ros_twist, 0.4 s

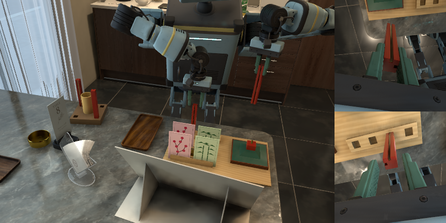R 374 -11 187, 0 0 -100, -16 -99 0, 38. L 379 230 356, 0 0 -100, -47 -88 0, 19. Base. Camera 1401 -50 783, -84 -7 -53, -10 100 3

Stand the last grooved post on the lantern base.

right_twist: {linear: {x: 0.003, y: -0.001, z: -0.076}, angular: {x: 0.00, y: 0.00, z: 0.02}}
right_gripper: {position: 0.038}
left_twist: {linear: {x: 0.000, y: 0.000, z: 0.000}, angular: {x: 0.00, y: 0.00, z: 0.00}}
left_gripper: {position: 0.000}
cmd_vel: {linear: {x: 0.000, y: 0.000}, angular: {z: 0.000}}
